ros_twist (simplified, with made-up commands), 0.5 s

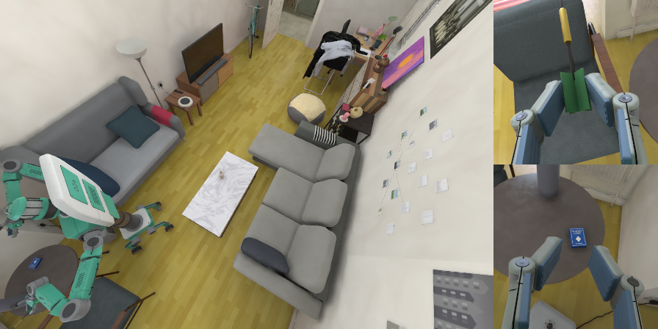R 534 -183 1021, 70 38 -60, 47 -88 0, 28. L 510 406 1018, 75 31 -59, 38 -92 0, 20. Base. Camera -749 917 2538, -33 -32 -89, -79 61 8

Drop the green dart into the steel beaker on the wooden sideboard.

right_twist: {linear: {x: 0.000, y: -0.001, z: 0.000}, angular: {x: 0.00, y: 0.00, z: 0.00}}
right_gripper: {position: 0.028}
left_twist: {linear: {x: 0.000, y: -0.001, z: 0.000}, angular: {x: 0.00, y: 0.00, z: 0.00}}
left_gripper: {position: 0.000}
cmd_vel: {linear: {x: -0.121, y: -0.061}, angular: {z: 0.527}}
